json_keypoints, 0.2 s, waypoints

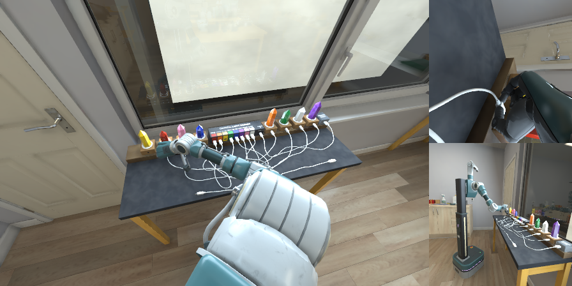R 573 -361 49, 47 -40 -79, 67 75 1, 1, tips 18 35 106, 19 57 108, 7 45 63, -10 43 56, -22 41 51. Base. Head -58 48. Camera 95 -71 694, 36 -56 -75, -84 -54 0
{"arm": {"points": [517.2, -312.4, 143.9, 566.3, -368.6, 49.3, 580.3, -352.8, 49.6], "thumb": [18.0, 34.9, 106.4], "index": [18.5, 57.3, 108.3], "middle": [6.6, 44.8, 63.0], "ring": [-10.1, 43.3, 55.8], "little": [-22.1, 41.4, 50.8]}, "base": [0.0, 0.0, 0.000], "head": [-1.005, 0.838]}

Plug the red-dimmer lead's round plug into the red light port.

{"arm": {"points": [518.6, -314.3, 144.1, 568.1, -370.1, 49.5, 581.4, -355.1, 49.7], "thumb": [20.7, 57.0, 91.2], "index": [23.6, 35.3, 91.4], "ring": [-10.4, 42.7, 56.0], "little": [-21.6, 41.5, 51.1]}}
